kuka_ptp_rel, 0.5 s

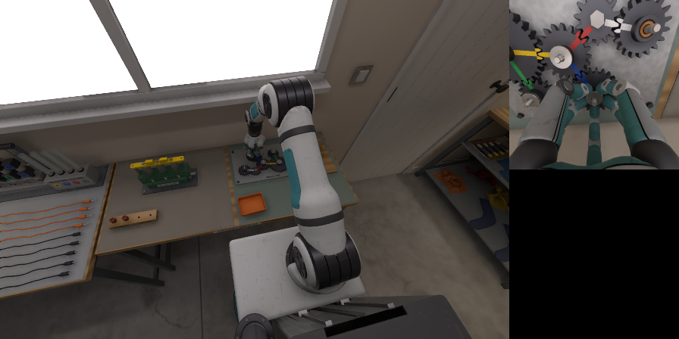R joints -3 53 87 0 40 -26, 657 35 35, 0 0 -100, 87 48 0, 24, tips 0 -18 146, 18 -6 146, 12 16 146, -12 17 146, -19 -5 146. Torso joints 772. Base. Head -12 56. Camera 13 173 854, 54 -12 -83, -21 -98 0

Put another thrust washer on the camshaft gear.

PTP_REL {A1 -0.02, A2 -0.05, A3 0.00, A4 0.00, A5 0.06, A6 0.02}
GRIP(34.3)
SET_thumb({thumb_x 0.0, thumb_y -9.6, thumb_z 2.1})
SET_index({index_x 11.5, index_y -4.3, index_z 3.2})
SET_middle({middle_x 7.1, middle_y 9.7, middle_z 3.3})
SET_ring({ring_x -8.0, ring_y 8.7, ring_z 2.6})
SET_little({little_x -11.9, little_y -4.3, little_z 3.4})
